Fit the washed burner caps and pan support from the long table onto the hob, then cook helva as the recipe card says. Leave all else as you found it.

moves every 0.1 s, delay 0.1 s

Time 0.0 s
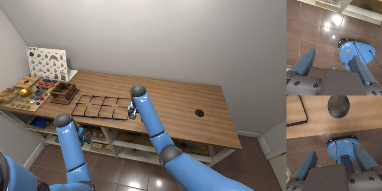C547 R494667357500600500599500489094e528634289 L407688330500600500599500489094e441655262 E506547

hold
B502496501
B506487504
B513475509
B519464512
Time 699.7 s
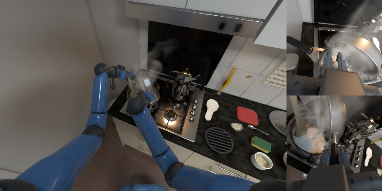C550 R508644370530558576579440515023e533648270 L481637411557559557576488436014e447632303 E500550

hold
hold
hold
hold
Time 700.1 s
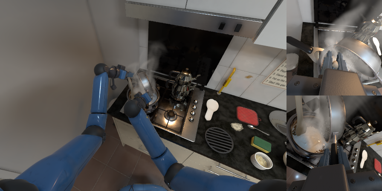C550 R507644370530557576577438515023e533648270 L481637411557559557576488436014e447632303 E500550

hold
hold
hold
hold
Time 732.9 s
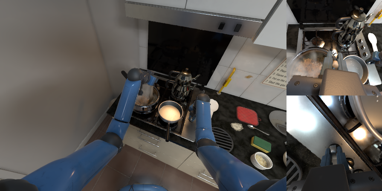C550 R590708368500600500443500582017e568640291 L521637401549564558576500435014e467633299 E500550

L495499532
L486499532
L479500532
L472500528
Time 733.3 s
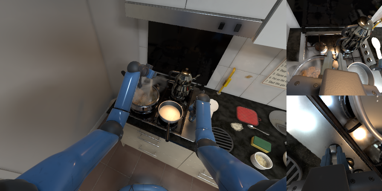C550 R590708368500600500443500582017e568640291 L516637416550564558576499435014e465625309 E500550

L468499523
L465499516
L465499509
L467500501
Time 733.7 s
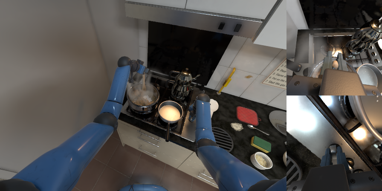C550 R590708368500600500443500582016e568640291 L502637423550564558576499435014e459621313 E500550

L470500494
L476501486
L483500480
L492500475
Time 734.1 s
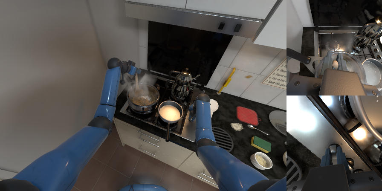C550 R590708368500600500443500582016e568640292 L492637418550564559576499436014e454627309 E500550

L500500473
L508501473
L515500474
L520500478500500500500
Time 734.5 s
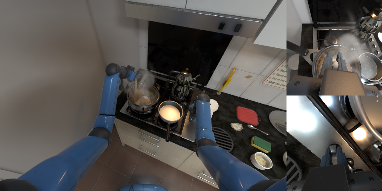C550 R590708368500600500443500582016e568640292 L494637406549564559577501436014e455635300 E500550

L523500483
L524500490
L522500496
L519500501
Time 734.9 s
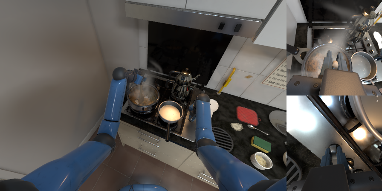C550 R590708368500600500443500582016e568640292 L504637401549564559577501436014e459637297 E500550

L515500505
L511499508500500499500
L506500510
L503499511
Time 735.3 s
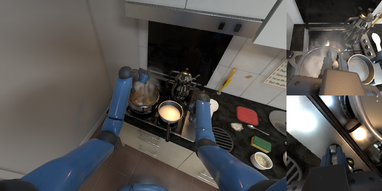C550 R590708368500600500443500582016e568640292 L510637404549564559577500436014e461634300 E500550

L501499511
L499500510
L497500510
L496499511
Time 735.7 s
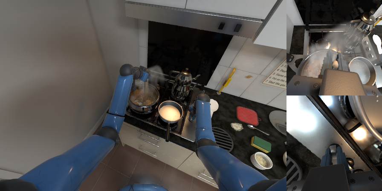C550 R590708368500600500443500582016e568640291 L510637408549564559577500436014e462631303 E500550

L495499512
L493500512
L490500512
L486499512
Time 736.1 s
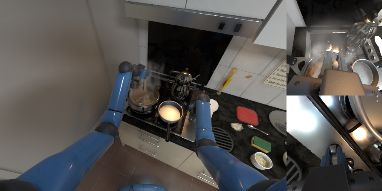C550 R590708368500600500443500582016e568640291 L507637414550564559577500436014e461628306 E500550

L482499512
L480500508
L478500504
L478500497
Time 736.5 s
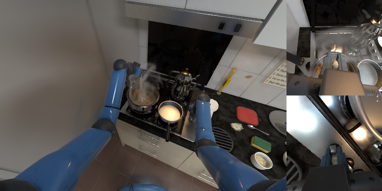C550 R590708368500600500443500582016e568640291 L499637417550564559577499436014e457627309 E500550

L479499492
L485500485
L490500482
L495500487
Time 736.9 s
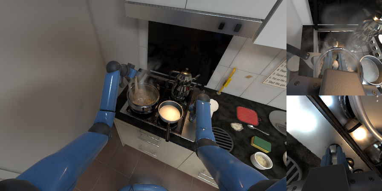C550 R590708368500600500443500582016e568640292 L492637412550564559577500436014e454632304 E500550

L498500496500500501500
hold
hold
hold
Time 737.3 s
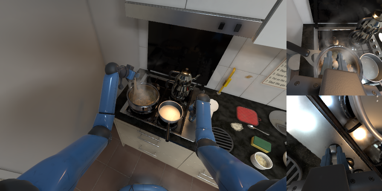C550 R590708368500600500443500582016e568640291 L491637410549564559577500436014e453632303 E500550

hold
hold
hold
hold
